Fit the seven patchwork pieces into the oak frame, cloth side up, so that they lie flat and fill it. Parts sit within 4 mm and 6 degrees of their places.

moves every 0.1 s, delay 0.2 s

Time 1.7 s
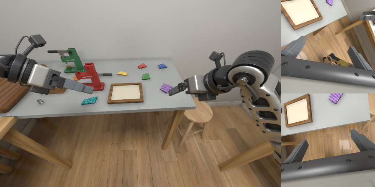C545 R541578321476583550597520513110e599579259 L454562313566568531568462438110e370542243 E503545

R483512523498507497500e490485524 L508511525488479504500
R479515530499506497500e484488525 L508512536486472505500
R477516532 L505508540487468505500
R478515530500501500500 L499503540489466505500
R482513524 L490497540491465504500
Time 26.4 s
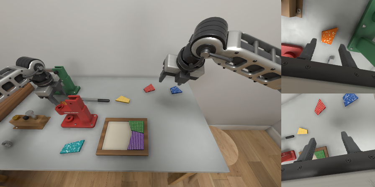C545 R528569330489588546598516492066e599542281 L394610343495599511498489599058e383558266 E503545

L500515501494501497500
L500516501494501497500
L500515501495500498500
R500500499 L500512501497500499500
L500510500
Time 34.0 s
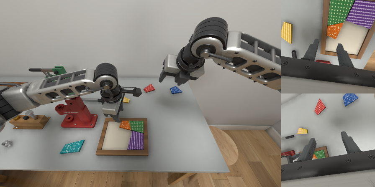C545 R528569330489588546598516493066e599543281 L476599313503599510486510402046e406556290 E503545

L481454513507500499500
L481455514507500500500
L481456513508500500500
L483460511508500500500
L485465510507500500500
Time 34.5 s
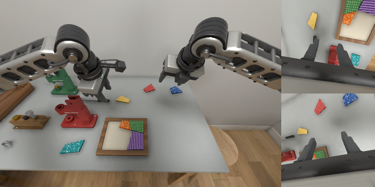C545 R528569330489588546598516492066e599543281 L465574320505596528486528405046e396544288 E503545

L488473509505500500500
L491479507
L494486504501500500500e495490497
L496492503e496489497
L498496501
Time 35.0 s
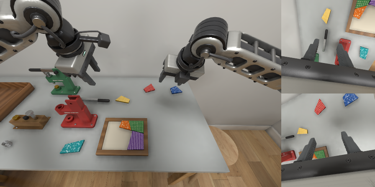C545 R528569330489588546598516492066e599542281 L459558324506593537486537408046e392537285 E503545

hold
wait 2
B499500503
B499500512
L500500500 B498500525
R499500500 B497500538
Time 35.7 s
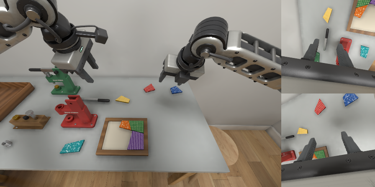C546 R528569330489588546598516492066e599542281 L458557325506593537486537408046e391534284 E503545

L499500500 B497500549
R499500500 B496500559
L499500500500499500500 B495500566
R499500500 B495499572
B495499575
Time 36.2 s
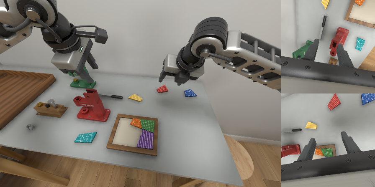C546 R528569330489588546598516492066e599542281 L458557325506593537486537408046e391534284 E503545

L500500500 B495500575
B495500573
B495500569
B496500563
B497500554
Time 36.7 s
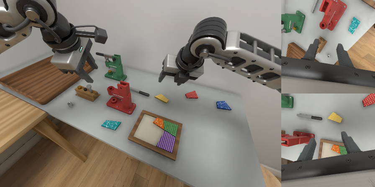C545 R528569330489588546598516492066e599542281 L458557324505593537487537408046e391534284 E503545

B497499543
L501500500 B498499531
L502500500 B499500519
R501500500
R501500500
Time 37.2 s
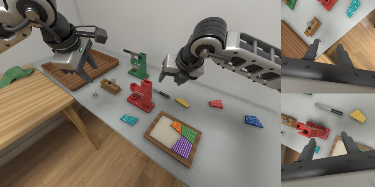C545 R528569330489588546598516492066e599542281 L458557325506593537487537408046e391534284 E504545

hold
hold
R500500500
hold
hold
E496501
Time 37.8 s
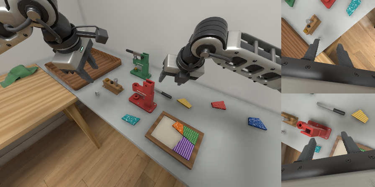C545 R528569330489588546598516493066e599542281 L458557325505593537487537408046e391534285 E503545

E476503
E445507
E416511
E402513
E410512
E438508
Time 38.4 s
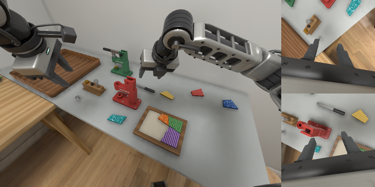C547 R508569334481588543598516511066e587542299 L440556316499593537504537407046e382533264 E493546

hold
hold
hold
hold
hold
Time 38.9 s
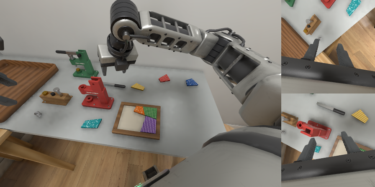C549 R473568332468588535590516541066e558541324 L414555293487593535533537413046e376532225 E474549

hold
R497502497500499499500 L500496500
R493504493501497499500 L500491500e499491500
R486508487501494497500 L500483500e500483499
R479512480501489495493 L500476500e501477500
R472518474501482494500 L500474500e502477501
R467522469501476493500 L501476500e502479500
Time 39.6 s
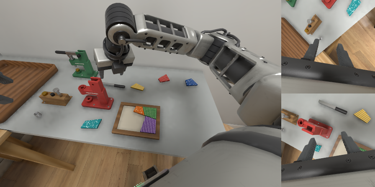C549 R469570329468588534588514546066e555541324 L414551293487593535533537413046e375528225 E474549

R466527468502471491500 L501483500e501486499
R467530469502469489500 L500490500
R471532473498470485500 L500495500
R476534476495471481500
R479539480493471480500
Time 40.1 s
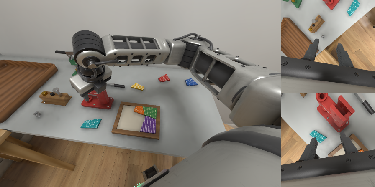C549 R452582313470593522559500581059e536544323 L414540293487593535533537413046e376519225 E474549

R482544483493471481500
R487545487495475487500
R492543492497480492500
R496537497498487496500
R498528500499493499500
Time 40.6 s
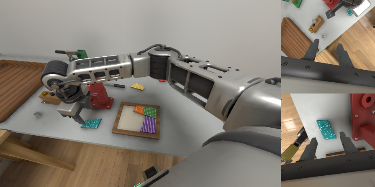C549 R441604303496600502510498600059e514548315 L414540293487593535533537413046e377519226 E474549

R500519500500497501500
R500512500
hold
R500501500500500500500
R500500500
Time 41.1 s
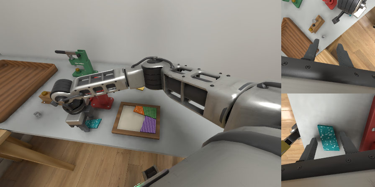C549 R440618302500600500496500600059e511554312 L414540293487593535533537413046e377519226 E474549

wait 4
R500499501
hold
hold
hold
R500500500500500500474
hold
hold
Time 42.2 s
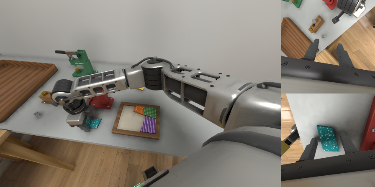C549 R440618302500600500496500600059e511554312 L414540293487593535533537413046e377519226 E474549

hold
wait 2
R500496500500500500490
R501490500
R506482500501501501500
R513477499502501503500
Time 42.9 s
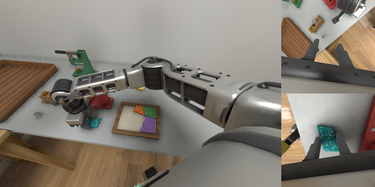C549 R440618302500600500496500600039e511554312 L414540293487593535533537413046e377519226 E474549

R524480499505502509500
R534484498507502514500
R541490496507503515500
R543494495506503512500
R548498494501503501500
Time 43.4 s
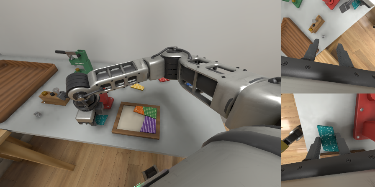C549 R452607301484598509500491600038e526550319 L414540293487593535533537413046e377519226 E474549

R553500495494504489500
R552502495490504484500
R547502496490503485500
R538504496493502490500
R527507497497501495500
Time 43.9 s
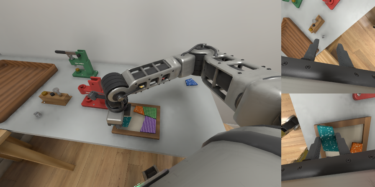C549 R479607298492600505507496600038e549550323 L414540293487593535533537413046e377519226 E474549

R516509498
R506509499
R501506500
hold
hold
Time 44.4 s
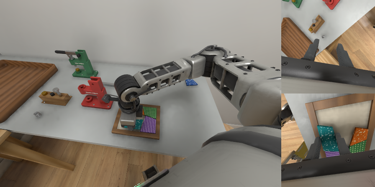C549 R489610297499600500508500600038e557551322 L414540293487593535533537413046e377519226 E474549

R499503501
R499505501
R500506500
R500506499
R500506500
R500506500
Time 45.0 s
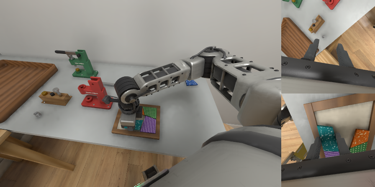C549 R489612298499600500508500600038e557552322 L414540293487593535533537413046e377519226 E474549

R501505499
R501503499
R501501499
R500501499500500500510
R500500500500500500508
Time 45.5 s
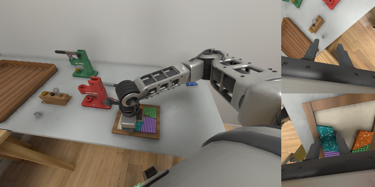C549 R489615297499600500508500600038e557553321 L414540293487593535533537413046e377519226 E474549

R500500500
hold
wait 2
R500496500
R500490501
R501482505500498500500
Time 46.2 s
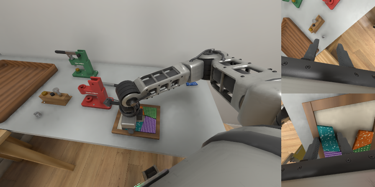C549 R489615297499600500508500600046e557553321 L414540293487593535533537413046e377519226 E474549

R501477512501495501540
R502479526503490503540
R504484540507486505534
R506492551515483508500
R506498556522480510500
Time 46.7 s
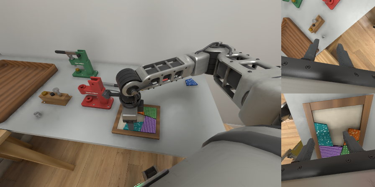C549 R490606303497600502500498600086e561548322 L414540293487593535533537413046e377519226 E474549

R506502556522478507500
R505504554517479501500
R505506549507481494500
R505507544496483488500
R504508542488485486500
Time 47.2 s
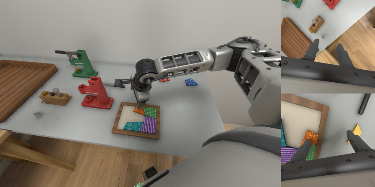C549 R493605332480593530467465588092e575543319 L414540293487593535533537413046e376519226 E474549

R504508541484486485500
R503509537485487489500
R503512532488490493500
R503517522493494496500
R502520512498496498500
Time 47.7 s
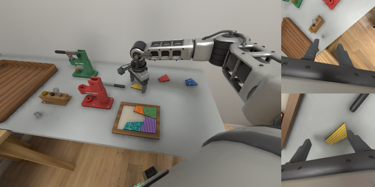C549 R496609353496599509440490579092e563541323 L414540293487593535533537413046e377519226 E474549

R501517505
R501512502
R501507501
hold
hold
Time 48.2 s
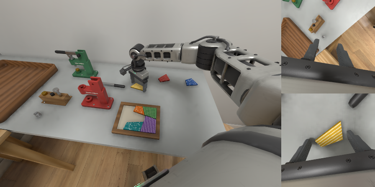C549 R497618361500600500433500574092e556545324 L414540293487593535533537413046e377519226 E474549

R500500500500500500474
hold
hold
hold
hold
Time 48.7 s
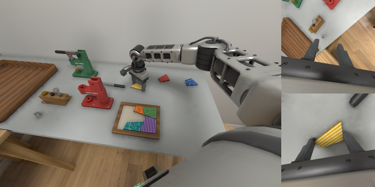C549 R497619361500600500433500574072e556545323 L414540293487593535533537413046e377519226 E474549

hold
R500495500500500500490
R500489499500501500500
R501481496501504501500
R502476490502508501500
R505478479506514504500e529486497
R507483468512518508500
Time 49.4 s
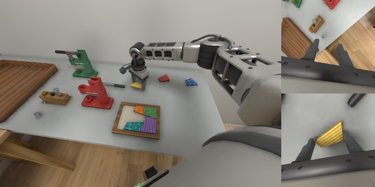C549 R497614360500600501435499576072e558543324 L414540293487593535533537413046e377519226 E474549

R510490460515522512500
R509495456515525515500
R504499451508529515500
R498500448499531513500
R490500451489532508500
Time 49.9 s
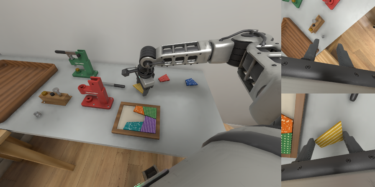C549 R501606343488596525467472590072e578540319 L414540293487593535533537413046e377519226 E474549

R482501455483532504500
R473502458481531499500
R468502461482529495500e449511513
R467502467485524494500e448509509
R470503472490519494500
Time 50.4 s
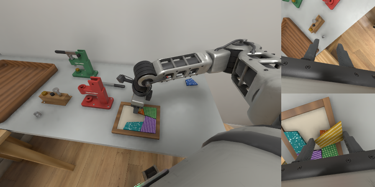C549 R493606318489598515527488596072e571546320 L414540293487593535533537413046e377519226 E474549

R477506478494514496500
R483507484497509498500
R491508491499505500500
R497508497
R499506499
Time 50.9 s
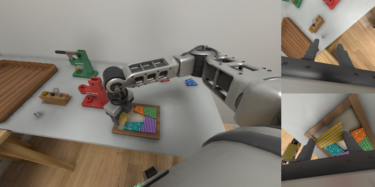C549 R479609304500600499556501583072e549552322 L414540293487593535533537413046e377519226 E474549

R500502500
hold
hold
R500502500
R500504500
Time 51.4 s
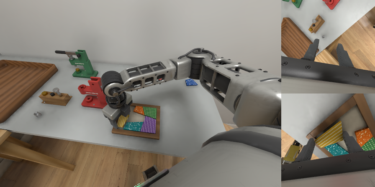C549 R478611303500600499557501582072e548553322 L414540293487593535533537413046e377519226 E474549

R500505500
R500506500
R500506500
R500506500
R499504500
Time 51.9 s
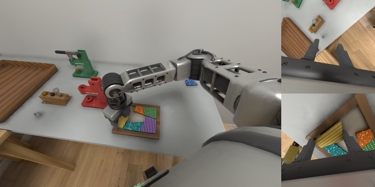C549 R478613303500600499557501582072e548554322 L414540293487593535533537413046e377519226 E474549

R499502499
R499501498
R499501498
hold
R500500500500500499510
